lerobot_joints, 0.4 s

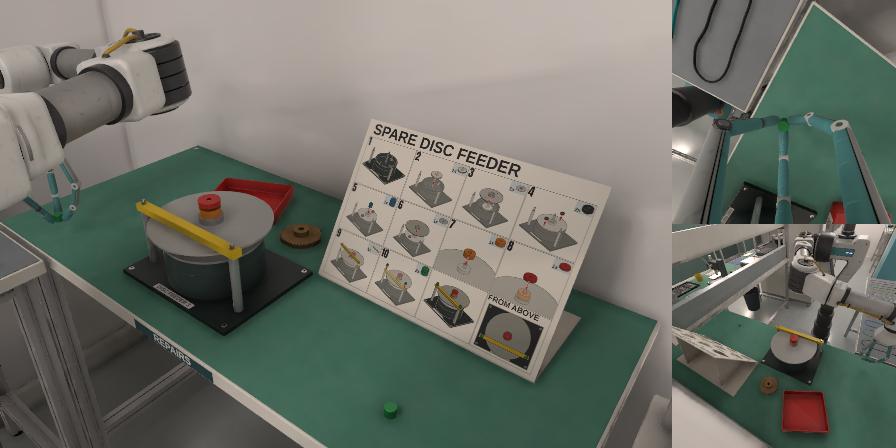R joints 92 -15 -99 75 -88 81 -91, 366 279 56, 0 0 -100, 100 1 0, 14, tips 0 -14 199, 11 6 199, -12 7 199. Torso joints 374. Base. Camera -64 -774 627, 67 54 -51, 62 -78 0
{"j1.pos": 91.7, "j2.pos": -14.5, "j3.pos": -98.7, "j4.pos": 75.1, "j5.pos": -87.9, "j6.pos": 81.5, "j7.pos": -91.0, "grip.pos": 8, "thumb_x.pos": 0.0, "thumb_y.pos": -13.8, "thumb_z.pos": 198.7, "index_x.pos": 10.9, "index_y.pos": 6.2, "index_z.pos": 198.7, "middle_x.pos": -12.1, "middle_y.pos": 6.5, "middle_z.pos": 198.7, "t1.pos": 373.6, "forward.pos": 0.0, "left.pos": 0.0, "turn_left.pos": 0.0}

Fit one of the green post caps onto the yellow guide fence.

{"j1.pos": 97.5, "j2.pos": 0.2, "j3.pos": -94.5, "j4.pos": 88.8, "j5.pos": -84.1, "j6.pos": 85.7, "j7.pos": -92.2, "grip.pos": 0, "thumb_x.pos": 0.0, "thumb_y.pos": -9.2, "thumb_z.pos": 197.3, "index_x.pos": 5.6, "index_y.pos": 3.7, "index_z.pos": 196.7, "middle_x.pos": -5.7, "middle_y.pos": 3.2, "middle_z.pos": 196.5, "t1.pos": 373.6, "forward.pos": -0.1, "left.pos": -0.1, "turn_left.pos": 0.0}
